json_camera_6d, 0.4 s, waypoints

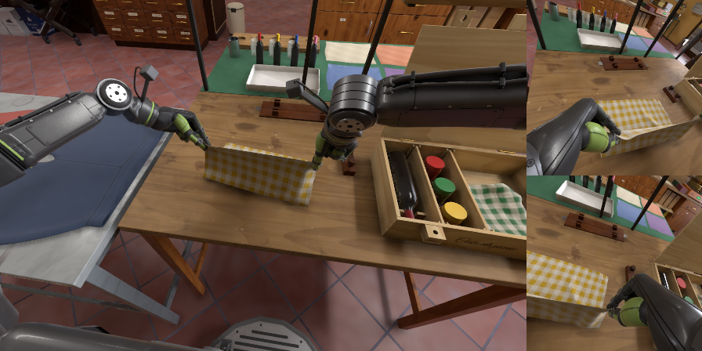R 124 -28 542, -25 69 68, 52 -49 70, 0, tips 11 44 124, 19 49 125, 6 45 63, -10 43 56, -22 42 51. L -152 -84 608, 66 72 22, -27 50 -82, 0, tips 9 -41 125, 17 -50 125, 6 -45 63, -10 -43 56, -22 -42 51. Base. Head 8 50. Camera 528, 0 -64 -77
{"right": {"position": [0.124, -0.028, 0.542], "rotation": [-0.814, -0.530, 0.236, 0.523, -0.492, 0.696], "gripper": 0.000, "thumb": [0.011, 0.044, 0.124], "index": [0.019, 0.049, 0.125], "middle": [0.006, 0.045, 0.063], "ring": [-0.010, 0.043, 0.056], "little": [-0.022, 0.042, 0.051]}, "left": {"position": [-0.152, -0.084, 0.608], "rotation": [0.701, -0.487, -0.521, -0.266, 0.499, -0.825], "gripper": 0.000, "thumb": [0.009, -0.041, 0.125], "index": [0.017, -0.050, 0.125], "middle": [0.006, -0.045, 0.063], "ring": [-0.010, -0.043, 0.056], "little": [-0.022, -0.042, 0.051]}, "base": [0.000, 0.000, 0.000], "head": [0.141, 0.873]}

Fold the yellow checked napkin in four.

{"right": {"position": [0.134, -0.031, 0.576], "rotation": [-0.810, -0.531, 0.248, 0.529, -0.481, 0.699], "gripper": 0.000, "thumb": [0.017, 0.059, 0.118], "index": [0.019, 0.034, 0.118], "middle": [0.006, 0.044, 0.063], "ring": [-0.011, 0.043, 0.056], "little": [-0.021, 0.041, 0.051]}, "left": {"position": [-0.145, -0.087, 0.639], "rotation": [0.724, -0.468, -0.507, -0.265, 0.490, -0.831], "gripper": 0.001, "thumb": [0.016, -0.060, 0.118], "index": [0.020, -0.033, 0.118], "middle": [0.006, -0.045, 0.063], "ring": [-0.010, -0.043, 0.056], "little": [-0.021, -0.042, 0.051]}, "base": [0.000, 0.000, 0.000], "head": [0.142, 0.873]}
